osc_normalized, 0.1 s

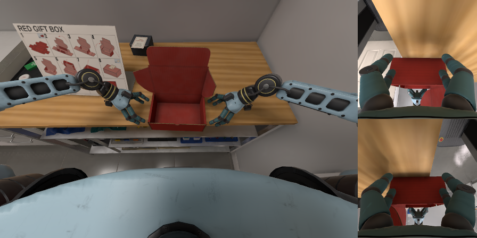R 391 -161 888, 2 57 -82, -100 5 1, 96, tips 19 -56 131, 19 56 131, -19 56 131, -19 -56 131. L 403 167 888, -3 -57 -82, 100 -4 0, 96, tips 19 56 131, 19 -56 131, -19 -56 131, -19 56 131. Base. Head 0 63. Camera 116 0 1358, 46 0 -89, -1 -100 0

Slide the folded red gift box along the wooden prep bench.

[0.005, 0.037, -0.001, 0.000, 0.001, 0.007, -0.71, 0.000, 0.000, 0.000, 0.000, 0.000, 0.000, 0.000, 0.000, 0.000, 0.000, 0.000, 0.000, 0.001, -0.031, -0.003, 0.000, 0.000, 0.000, -0.71, 0.000, 0.000, 0.000, 0.000, 0.000, 0.000, 0.000, 0.000, 0.000, 0.000, 0.000, 0.000, 0.000, 0.000, 0.000, 0.000, 0.000]
